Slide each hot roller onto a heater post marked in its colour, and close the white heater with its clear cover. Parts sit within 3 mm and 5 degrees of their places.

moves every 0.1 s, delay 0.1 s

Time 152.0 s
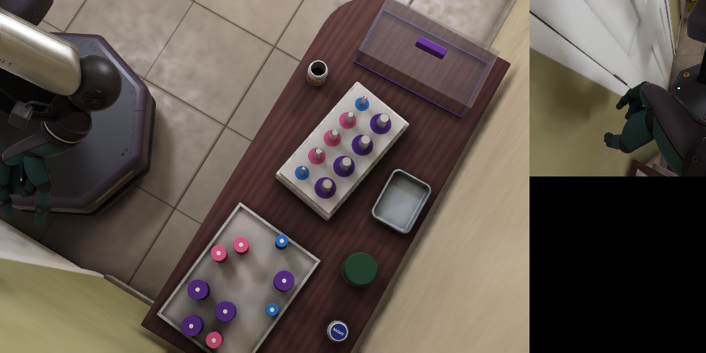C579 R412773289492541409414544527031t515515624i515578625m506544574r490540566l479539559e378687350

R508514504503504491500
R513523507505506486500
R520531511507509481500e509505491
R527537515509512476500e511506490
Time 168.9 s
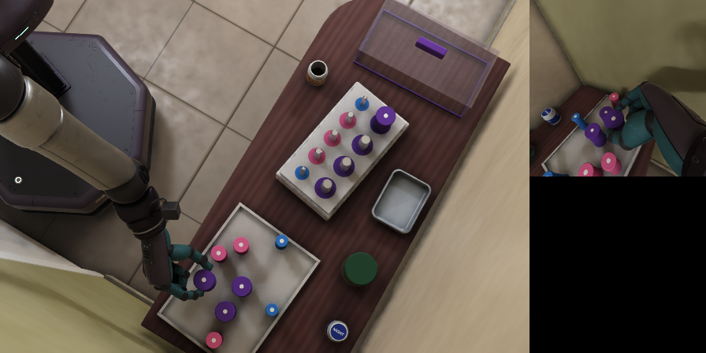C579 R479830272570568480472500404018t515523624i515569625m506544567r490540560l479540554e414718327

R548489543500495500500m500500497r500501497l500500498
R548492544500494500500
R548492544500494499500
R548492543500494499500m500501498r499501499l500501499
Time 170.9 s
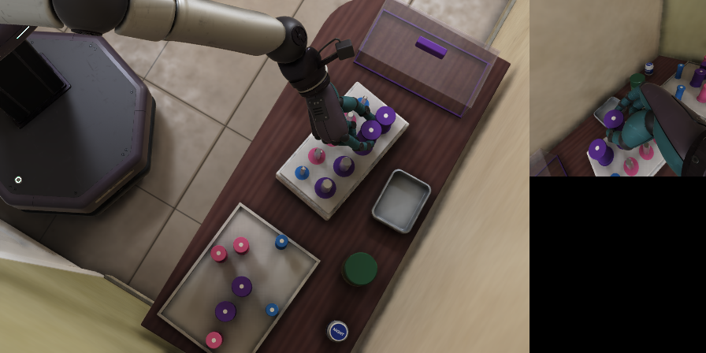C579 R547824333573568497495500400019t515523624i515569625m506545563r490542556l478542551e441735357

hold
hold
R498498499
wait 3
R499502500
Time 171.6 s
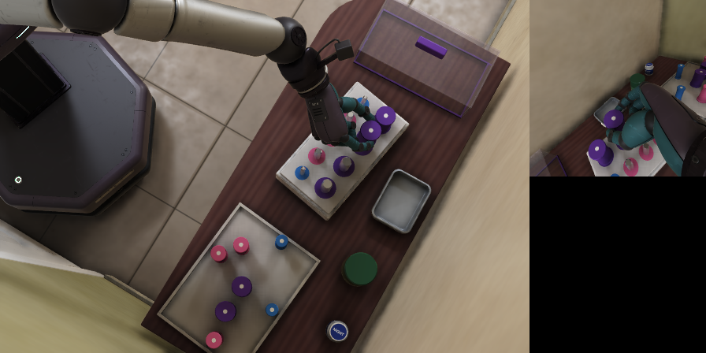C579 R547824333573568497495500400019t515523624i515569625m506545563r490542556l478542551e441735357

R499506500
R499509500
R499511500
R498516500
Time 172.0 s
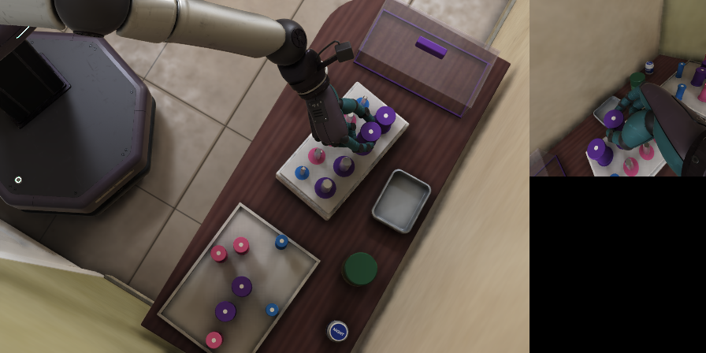C579 R548827333573568496495500400019t515523624i515569625m506545563r490542556l478542551e442737357

R498522500t503517496r500501500
R498525500
R499524500t502513497i501487497
R499518501t500505499i500496499
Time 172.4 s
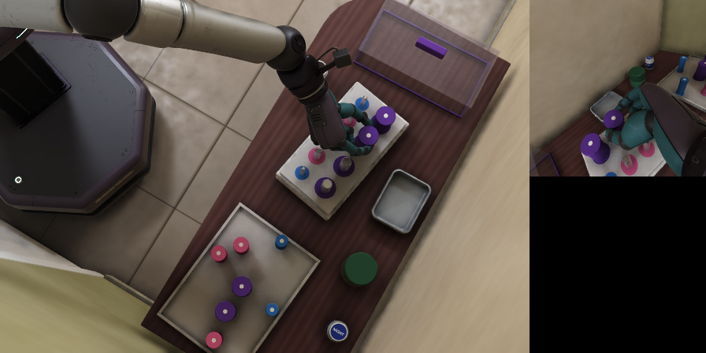C579 R548835333573568497495500400019t516523624i515569625m506545563r490543556l478542551e444743357

R498512501t499499500i500501500r500499500
Rt499497500i501503500
R498501500t500495500i501505500
Rt500495500i500506500m500499505r500499502l500499503
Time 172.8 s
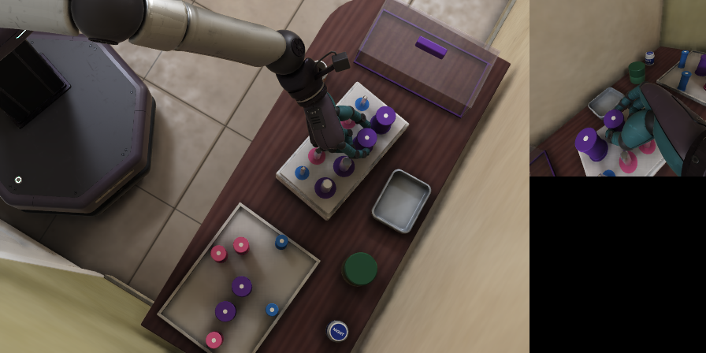C579 R548838333573568497495500400025t515519624i515574625m506545563r490542556l478542551e445745357

Rt500497500i500504500m500498507r500499506
Rm500499508r500499506l501498506
Rm500500506l500499503
R498496500m500500504r500500502
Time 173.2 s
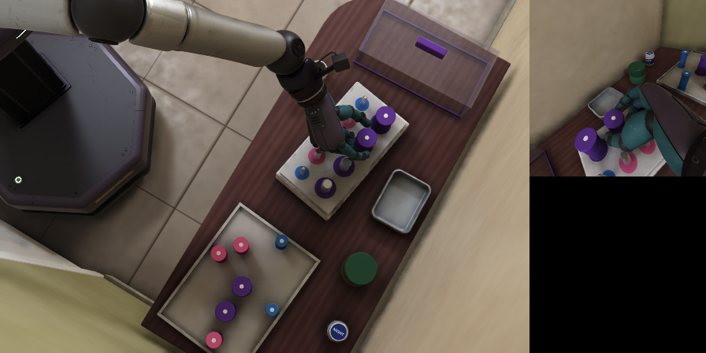C579 R548838333573568497495500400028t515517624i515576625m506543572r490541562l478540556e445745357

R499491500m500500503r500500502l500500502
R499483500
R497478498r500500502
R487481489500502500500r500500502l500500502
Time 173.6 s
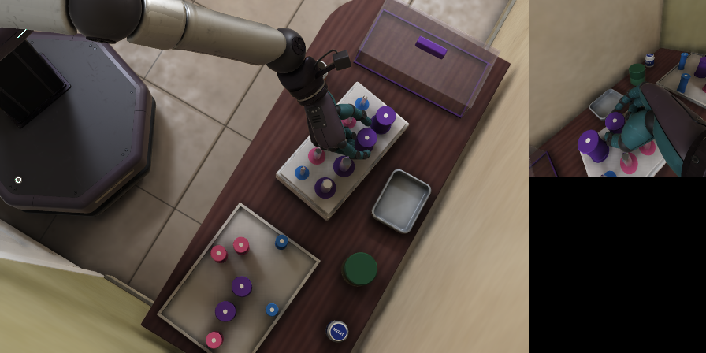C579 R547833332573568496495500400028t515517624i515576625m506543574r490540564l478540558e444742357

R476487477499505500500t500505500i500495500l501500502
R467497467499512500500e494488494
R463503463499518499500
R462507464500522498500t500504499i500496499
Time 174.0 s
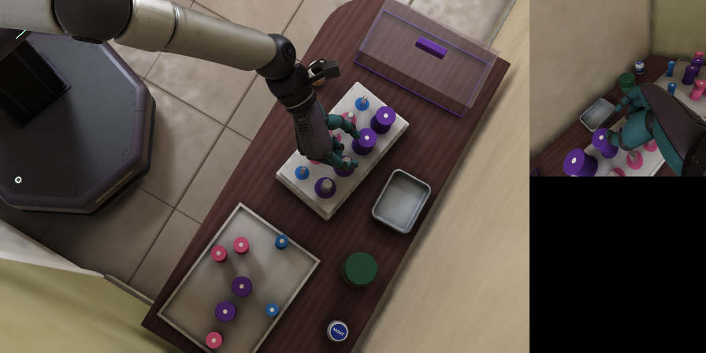C579 R537832321572567485480499402021t515522624i515572625m506543574r490540566l479539559e441737355

R462508465500524498500t500499500i499500500
R463508465499524499500t500505499i500494499m500500499r500500499l500500499
R464508465499524499500t501511498i501489498m500500497r500500497l500500497
R465509466499524499500t500502500i500498500m500501500r499500500l500499500
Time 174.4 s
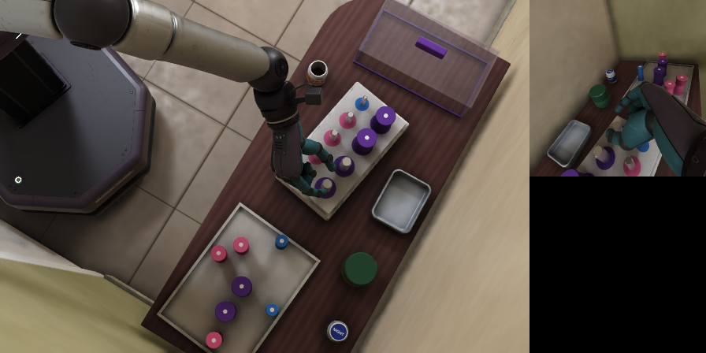C579 R526835310567566467457499410013t515526623i516567624m506543573r490540565l479540558e441739352

R465509465499524498500t500496501i500505501m500500501r500500501
R464510464499524499500l500500502
R463511463499523499500
R467513467499517499500
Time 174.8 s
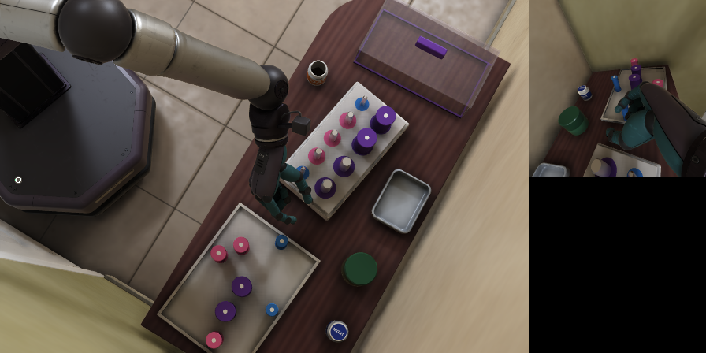C579 R512839295555565447431500428019t515523624i516571625m506543574r490540566l479539559e442744348

R472514472500511499500i499500500
R482510483
R490504492500502500500
R497500499
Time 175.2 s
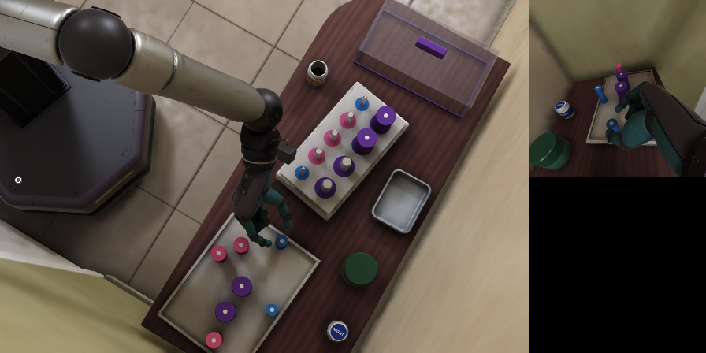C579 R506843288551564443426500433020t515522624i515571625m506543574r490540566l479539560e441746344

hold
hold
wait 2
R501504498
R502510496
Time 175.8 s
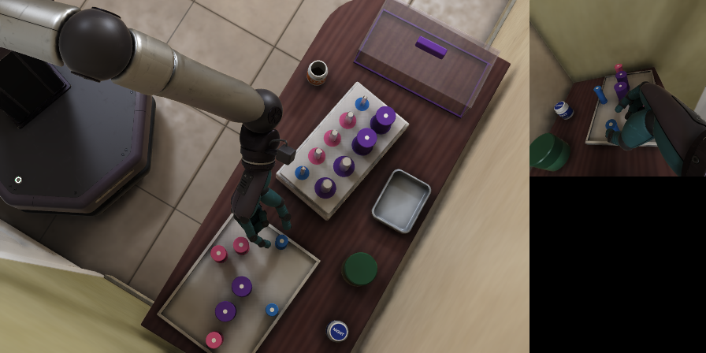C579 R506843288551564443426500433020t515522624i515571625m506543574r490540566l479539560e441746344

R503515495
R503516495
R503512496
R501508497
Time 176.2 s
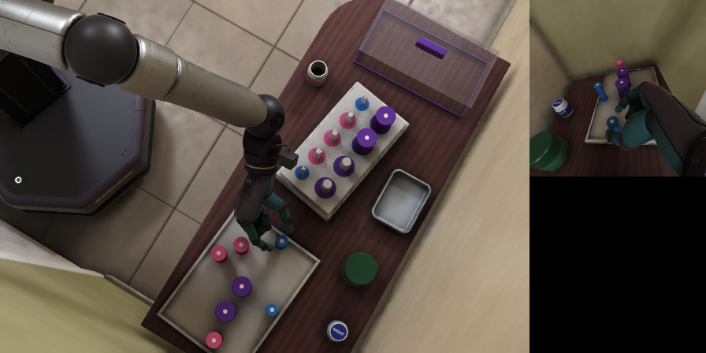C579 R508848287551565443426500433020t515522624i515571625m506543574r490540566l479539560e442752344

hold
hold
R499499500
Rt500505500i500495500
hold
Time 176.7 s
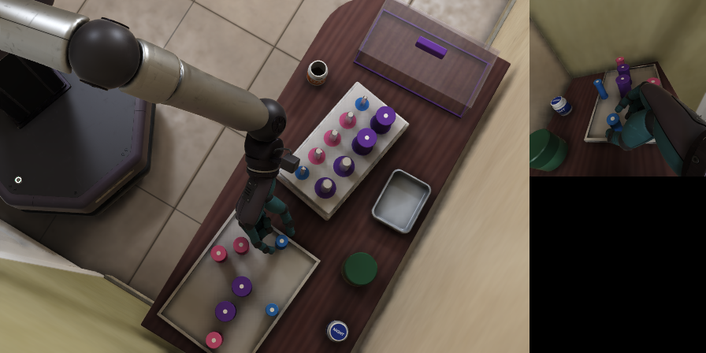C579 R508849286551564443426500433019t515523624i515571625m506543574r490540566l479539560e443753343

Rt500505500i500495500
Rt500504500i500495500
Rt500504500i501495500
Rt500504500i501495500
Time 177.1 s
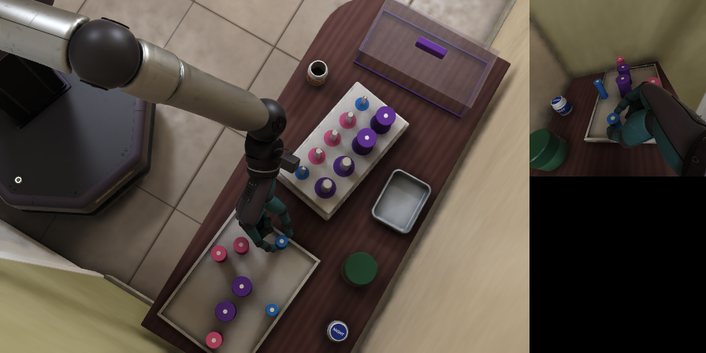C579 R508849286551564443426500433010t515528624i515565626m506543574r490540566l479539560e443753343

Rt500501500i500498500
Rt500505498i500494498m500500499r500500499l500500499
Rt501510497i501490497m500500497r500500497l500500497
Rt501512496i502488496l501500497
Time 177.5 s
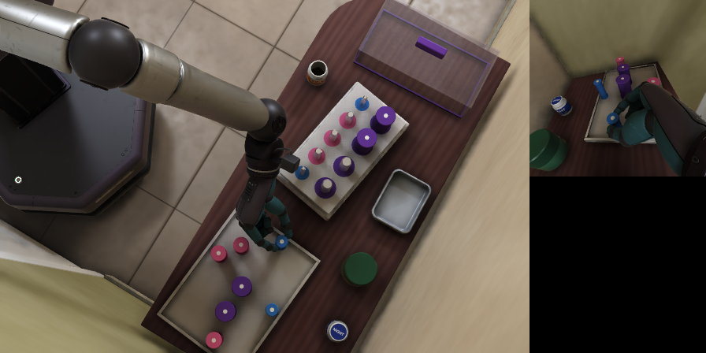C579 R508849286551564443426500433009t515529624i515563625m507543573r490540565l479539559e443753343

Rm500500497r500500497
Rt501512497m500500497r500500497l501501498
Rm500500497l500500498
Rm500500497r500500497l500500498
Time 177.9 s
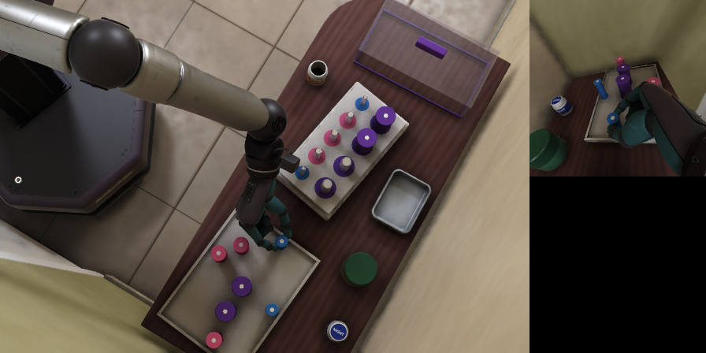C579 R508849286551564443426500433008t515530624i516563625m507543568r490540561l479540555e443753343

R499497500m500500497r500500497l500500498
R499495500
R499487500m500500497r500501497l500501498
R499475501e497482503
R501461505500499500500e494470506
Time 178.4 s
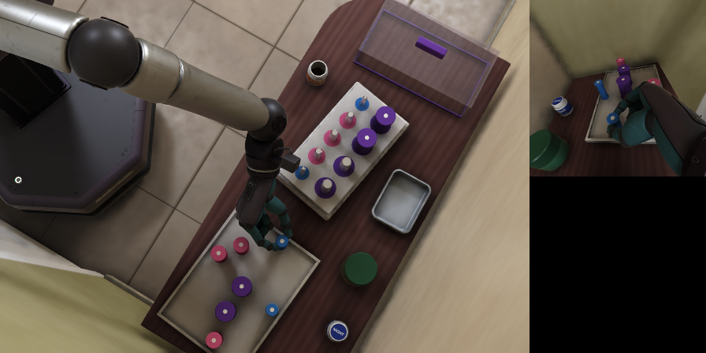C579 R508846286551564443426500433008t515530624i516563625m507544565r491541557l479540552e442750343

R505450512500497500500m500501498r499501499l500501499
R512448523500492500500
R519454534500487500500
R524465544500483500500m500501499r500501499l500501499
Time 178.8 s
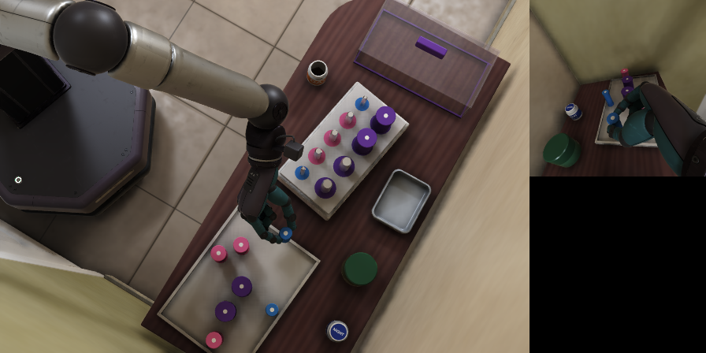C579 R511831291554564446430500429009t515530624i516563625m507544563r490542557l478541552e439737347

R528477550500480500500
R530484553500479499500
R531488554500478499500
R531489554500478500500
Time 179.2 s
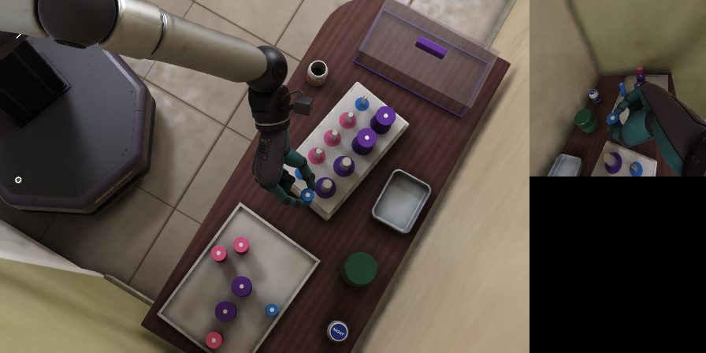C579 R523823312567564463451500413009t515530624i516563625m507545562r490543556l478542551e438730354

R531490554500478500500
R531491554500479500500
R531494555500479499500
R531498554500480499500
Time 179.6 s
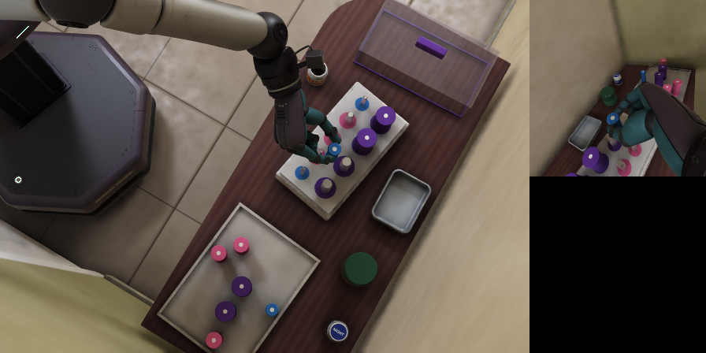C579 R533820329573565479472500404009t515530624i516563625m507545562r490543556l478542551e438729359

R531504554500481500500
R528509549500486500500
R524511542500491500500
R516509529
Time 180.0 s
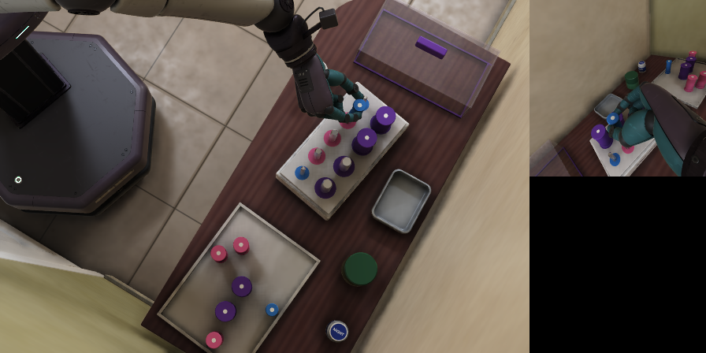C579 R544822348576565494492500400009t515530624i516563625m507545562r490543556l478542551e441733364

hold
R501501505
R498499500500499499500
R498499500
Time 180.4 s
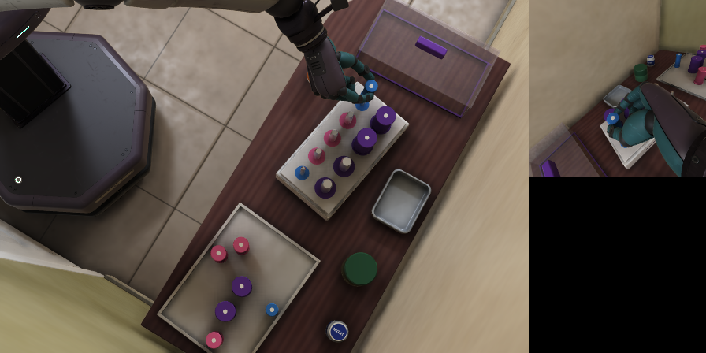C579 R548824353576564496494500400009t515530624i516563625m507545562r490543556l478542551e443736366

hold
hold
R499502500
R499506500e503506504
R499510500e504508505
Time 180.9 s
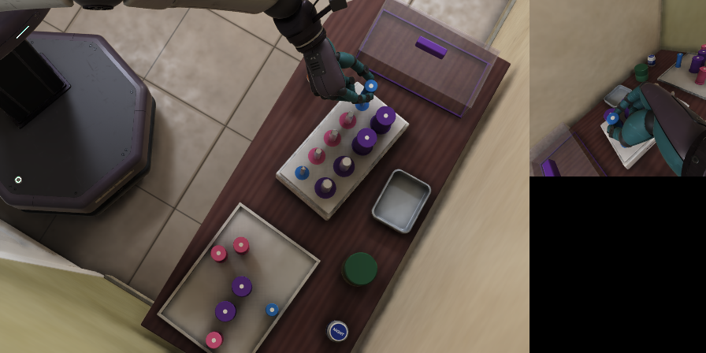C579 R548824353577564496495500400009t515530624i516563625m507545562r490543556l478542551e443736366

R499512500
R498517500
R498521500
R498525500
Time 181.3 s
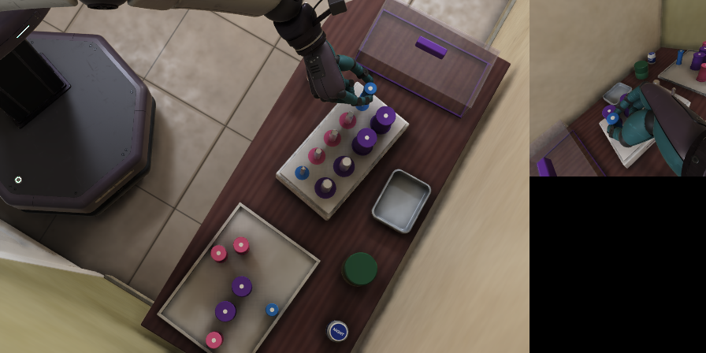C579 R548829353577564496495500400009t515530624i516563625m507545562r490543556l478542551e445740367

R499524500500500500500t502509498i501491498
R499519500t500503499i500497499
R499511500t500499500i500501500
R498505500t499497500i500503500
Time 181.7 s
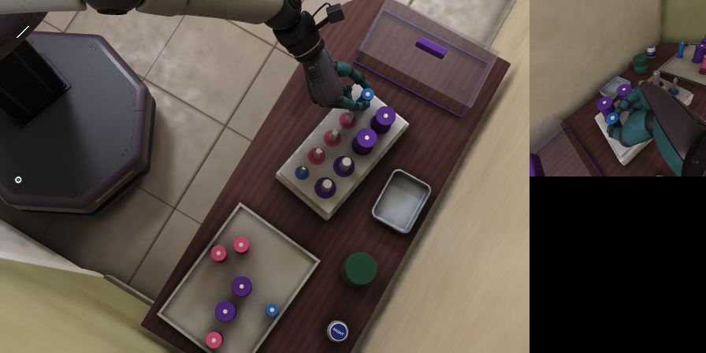C579 R548838353577564496495500400010t516529624i515563625m507545562r490543556l478542551e446746368

Rt500496500i500504500
hold
Ri500503500m500499503r500499502l500499501
Rt500499500m500499506r500498506l501498505
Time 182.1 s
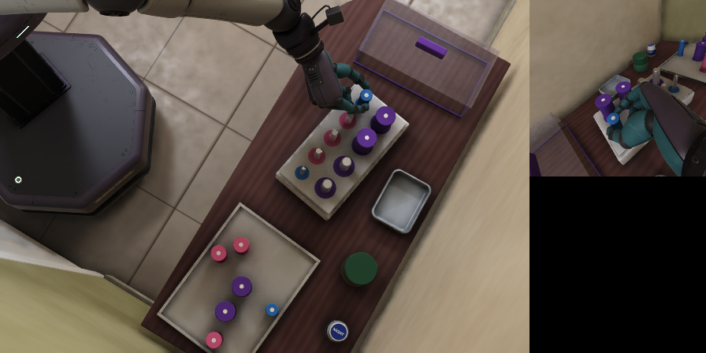C579 R548839353577564496495500400016t515525624i515568625m507545563r490542556l478542551e447746368

Rr500499505l500499503
R499498500i500501500m500500506r500499503l501498505
R499495500m499499506r500500502l500500503
R499491500r500500502
